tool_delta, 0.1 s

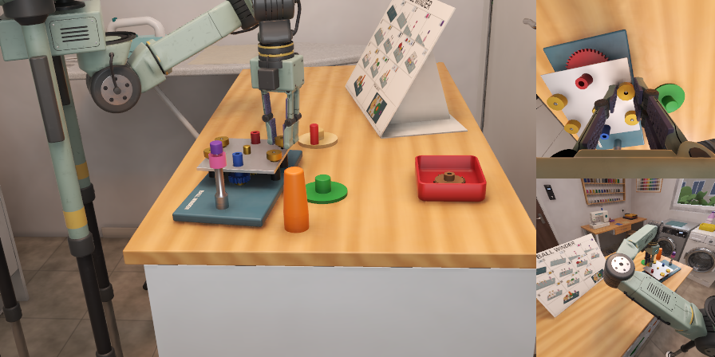R -1 394 1110, 0 100 0, 90 0 -44, 26. Base. Camera 473, -3 40 92, 100 6 0

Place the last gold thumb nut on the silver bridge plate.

R500500501500500525493 B500500500
